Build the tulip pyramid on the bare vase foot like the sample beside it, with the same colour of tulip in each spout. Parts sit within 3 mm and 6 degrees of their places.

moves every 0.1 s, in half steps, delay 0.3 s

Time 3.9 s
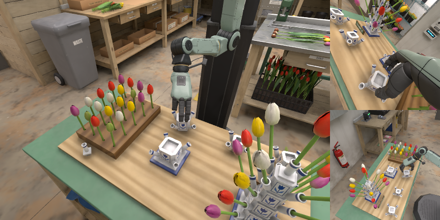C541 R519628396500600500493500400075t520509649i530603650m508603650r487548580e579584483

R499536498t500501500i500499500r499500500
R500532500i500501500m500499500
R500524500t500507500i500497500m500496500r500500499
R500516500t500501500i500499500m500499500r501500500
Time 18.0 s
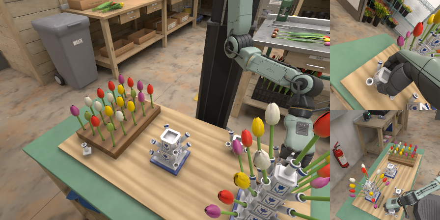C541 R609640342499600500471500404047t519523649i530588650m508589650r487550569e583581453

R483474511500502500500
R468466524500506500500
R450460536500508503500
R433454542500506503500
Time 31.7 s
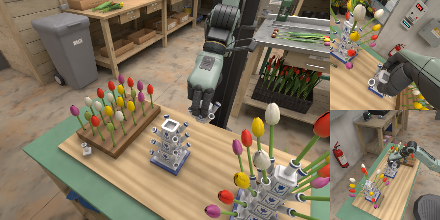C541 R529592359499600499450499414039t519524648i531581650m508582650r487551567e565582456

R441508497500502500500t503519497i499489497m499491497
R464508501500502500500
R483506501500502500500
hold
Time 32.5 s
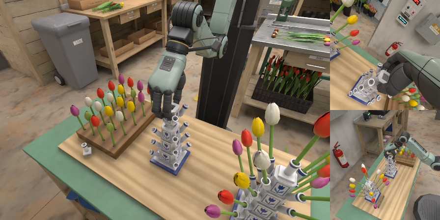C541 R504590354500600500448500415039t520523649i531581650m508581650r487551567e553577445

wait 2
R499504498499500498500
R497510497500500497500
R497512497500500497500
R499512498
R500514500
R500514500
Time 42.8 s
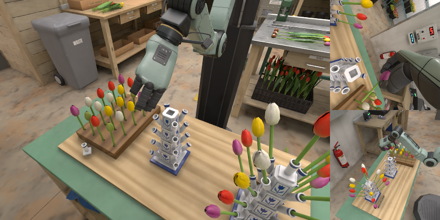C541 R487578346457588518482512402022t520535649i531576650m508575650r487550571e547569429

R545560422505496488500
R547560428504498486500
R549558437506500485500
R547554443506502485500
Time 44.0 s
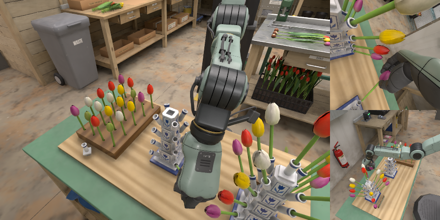C541 R515609306478591535493534406022t519535649i531576650m508575650r487550571e549541397

hold
hold
hold
hold
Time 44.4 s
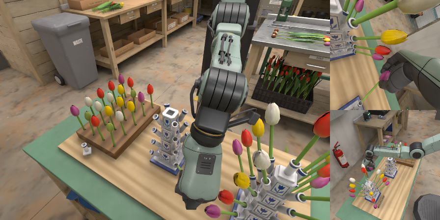C541 R516610306479591535494534406022t519535649i531576650m508575650r487550571e549540397

R499502506498498501500
R499506511
R499508514497498500500
R497508515
R496510514498500501500
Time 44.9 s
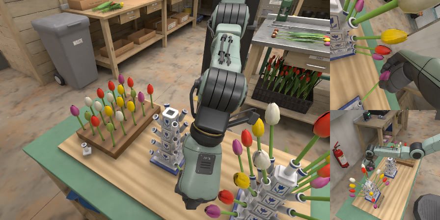C541 R516610307478591534494534406022t519535649i531575650m508575650r487550571e549542398

R497512513
R498510510
R499508508
R499504506
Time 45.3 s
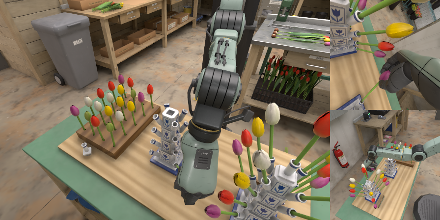C541 R515612310478592532495532405022t519535649i531575650m508575650r487550571e550547402

hold
hold
hold
R500506503
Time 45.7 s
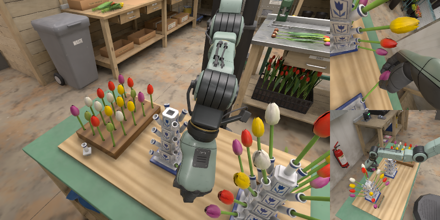C541 R515614312478592532495532405022t519535649i531575650m508575650r487550571e550549404

R499512508503500500500
R497518513
R496518514503500500500
R496518514503500500500
R497514513503500500500
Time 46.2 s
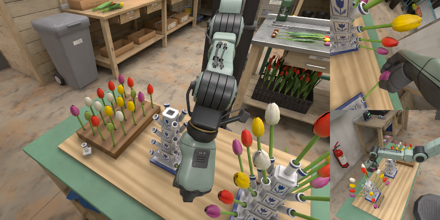C541 R515615313478592533495533406022t519535649i531575650m508575650r487550571e550549404

R499510508
R499506506501500502500t500504499m500498500
Rt500501500i500499500m500499500
R500502500t500499500i500501500m500501500
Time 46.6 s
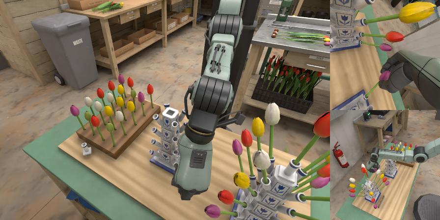C541 R514619315477591535494535406022t519535649i531575650m508575650r487550571e550551405

hold
Rt500499500i500502500m500501500
Rt500499500m500501500
Rt500497500i500503500m500503500
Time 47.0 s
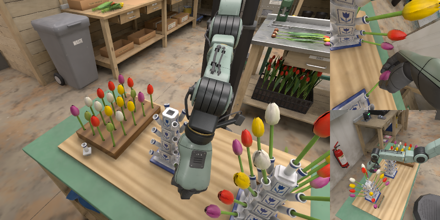C541 R514620316477590536494535407022t520534649i531576650m508576650r487550571e550551406

Rt500495500i500504500m500504500
Rt500497500
Rt500499500
hold
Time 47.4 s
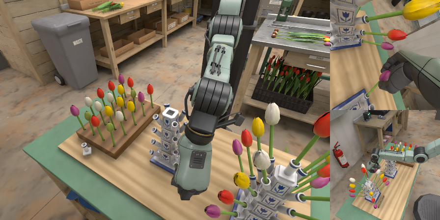C541 R514620316477590536494535407028t519532649i531579650m508578650r487550571e550551406

hold
hold
hold
R501490494t500498500i500504500m500503500r500499503
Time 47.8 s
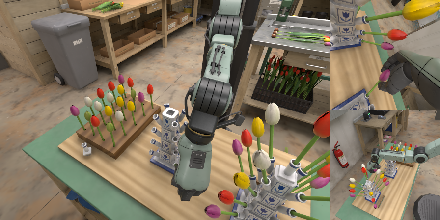C541 R514620316477590536494535407032t519530649i531581650m508581650r487550571e550551406

R504480486t500496500i500506500m500506500r500499505
R509468477i500505500r500499506
R511462473r500499505
R506460482498506504500r500499504
R496462501495512507500
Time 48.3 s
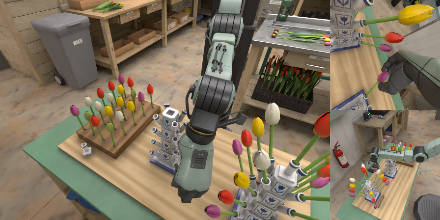C541 R514617314477590536494535407039t519528649i531586650m508585650r487549574e550550404

R484454521493516511500
R472444536493518514500
R465438549494522515500
R459436560494524515500
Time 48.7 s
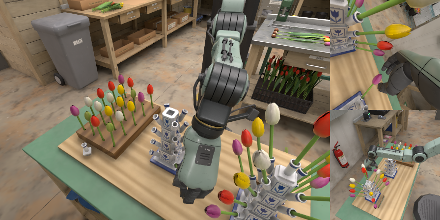C541 R514608312476591535487533406042t519526649i531587650m508587650r487548579e551548402

R456440570493526516500
R454448577491528518500
R455458584491528518500
R454468589490530516500
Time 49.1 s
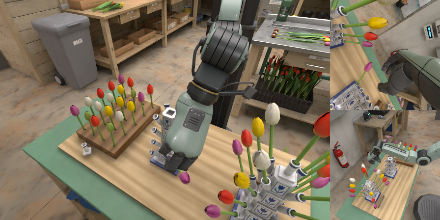C541 R506594323471590533469524408042t519526649i531587650m508587650r487548579e552556410

R455482594489530515500
R458496597489530515500
R462508599489528515500
R465516599487528513500
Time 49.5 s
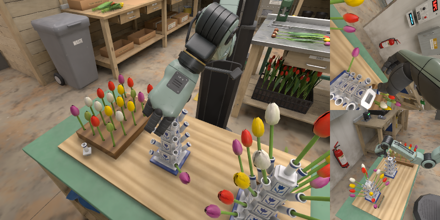C541 R496586341468589531447510416042t519526649i531587650m508587650r487548579e553566422

R468522599485526513500
R470528599485524513500
R472534598486524511500
R474536597485524510500
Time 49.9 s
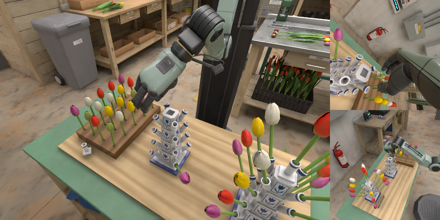C541 R488587363466590528430496428042t519526649i531587650m508587650r487548579e556575438

R477538594485522510500
R475540593486522511500
R479538585486522511500
R483532571488520510500
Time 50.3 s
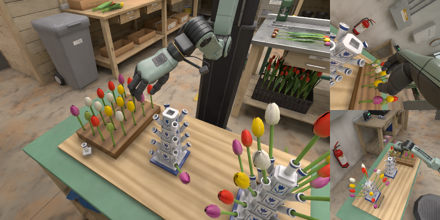C541 R482595384463590523420481444042t519526649i531587650m508587650r487548579e562582458

R490524547491516508500
R495514522494510505500
R497506505
R500504500501502502500
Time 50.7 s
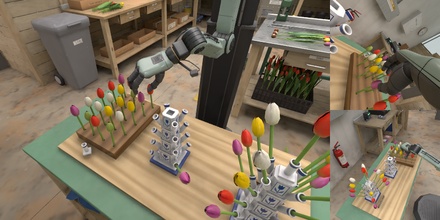C541 R477602401460590519414470459042t519526649i531587650m508587650r487548579e570585474

R500500500
hold
hold
R500502500
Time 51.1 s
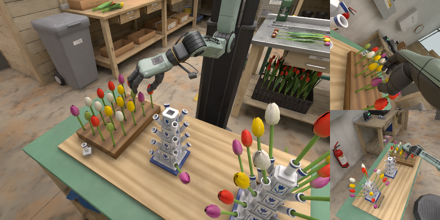C541 R477604403459589519413468463042t519526649i531587650m508587650r487548579e572585476

R496510501499500498500
R491518505497500497500
R488526510496502495500
R488532510496502495500t500502500i500496500m500498500
R489534506t500501500i500498500
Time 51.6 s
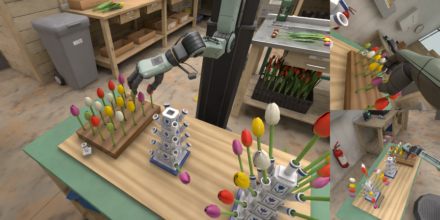C541 R476605403460590519413468463042t519526649i531587650m508587650r487548579e572585476

R493534504t500505499i500497499m500498499r500501499
R496526501t500501500i500497500m500498500r500500501
R497518503i500498500m500499500r500500501
R498510501t500502500i500498500m500498500r500500499
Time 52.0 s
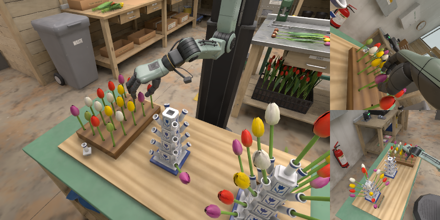C541 R474612405462591517412470464039t519527649i531585650m508585650r487548579e572585477

Rt500500501m500499500r500501500
Rt500501500
Rt500503499i500497499m500498499r500500499
Rt500503500i500497500m500497500r500499500
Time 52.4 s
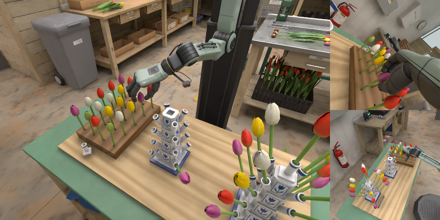C541 R473616405462591517412470464034t519529648i531582650m508583650r487548579e572585477

Rt500504500i500496500m500496500
Ri500497501m500496501r500500501
Rt500504500i500496500m500496500
Rt500499500i499500500m500495500
Ri500501500m500495500
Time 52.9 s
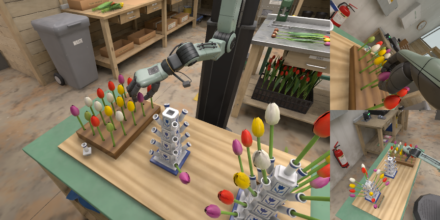C541 R473616405462591517412470464028t519532649i531579650m508580650r487548579e572585477

Rm500495500
Rt500503500i500498500m500500499
Rt500506499i500497499m500500499r500500498
Rr500500496
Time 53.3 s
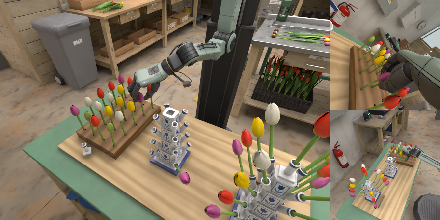C541 R473616405462591517412470464025t519532649i530578650m508575650r487548580e572585477

Ri500497499
Rt501504499m500498499r500500497
Rr500501497
hold
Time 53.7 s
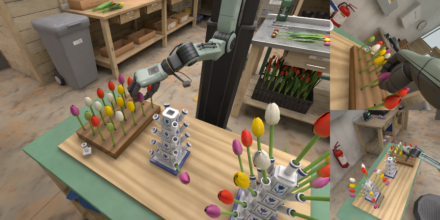C541 R473616405462591517412470464023t519534649i531577650m508575650r487549578e572585477

R500498500
R500488500
R498476501
R497462500
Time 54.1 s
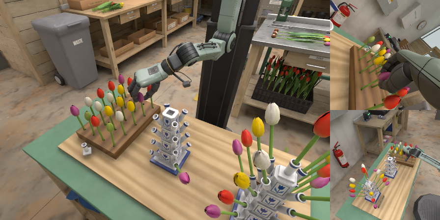C541 R473616405462591517412470464022t519534648i531576650m508575649r487549574e572585477

R497450500
R497452497499498496500
R497460487501496492500
R495466463503494482500
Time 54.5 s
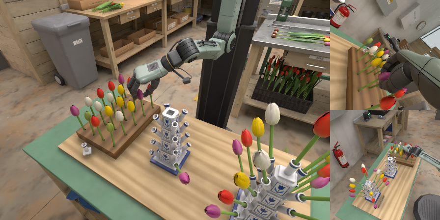C541 R473611405462591517412470464022t519534648i531576650m508575649r487549573e572585477

R491472435504492473500
R484478417506490472500m500499500
R480482410507490471500t501505499m500498500r500500499
R473486408506490469500
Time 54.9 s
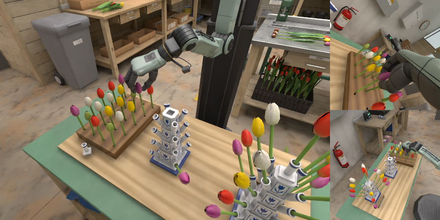C541 R472602401468593517411476462022t519534648i531576650m508574649r487549573e567584470

R466490409506488469500r500501498
R461498415504486471500
R459504422501486473500
R459510428498486476500
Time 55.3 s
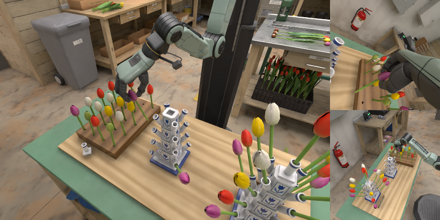C541 R469598382488597520411499454021t520535648i531576650m508574650r487550573e550578449

R464514437496484480500
R469518443493484479500
R471522446492486481500
R477524449490486482500
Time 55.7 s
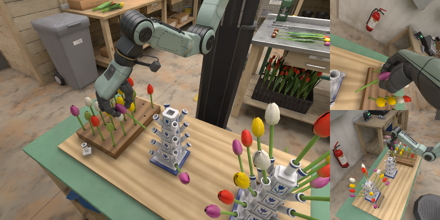C541 R461599364507597523418519445021t520535648i531576650m508574650r487550571e533565432

R482528453488486482500
R487528456488486482500
R495526463488488482500
R500522472489490483500
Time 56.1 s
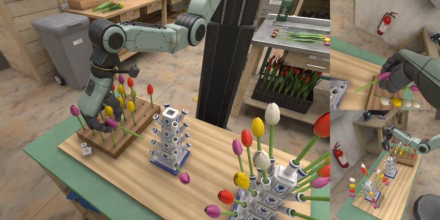C541 R456603352520596521430529435021t520535648i531576650m508574650r487550571e522553424

R501516486490494488500
R502510496495496494500
hold
R500502497
